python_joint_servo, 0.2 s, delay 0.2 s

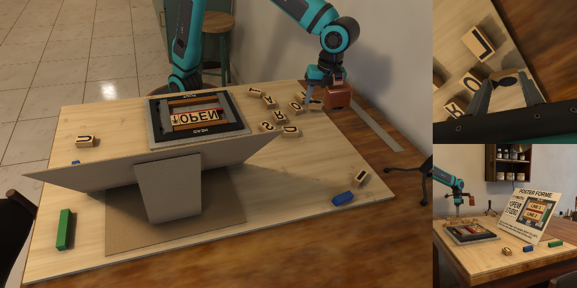R joints -52 6 103 0 70 53, 454 510 60, 0 0 -100, 0 100 0, 47. Camera 1215 202 593, -70 -2 -71, -6 100 3
arm.servo_j([-0.915, 0.108, 1.803, -0.003, 1.228, 0.920])
arm.gripper.move(0.047)

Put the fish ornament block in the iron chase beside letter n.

arm.servo_j([-0.829, 0.033, 1.826, -0.002, 1.282, 1.086])
arm.gripper.move(0.032)
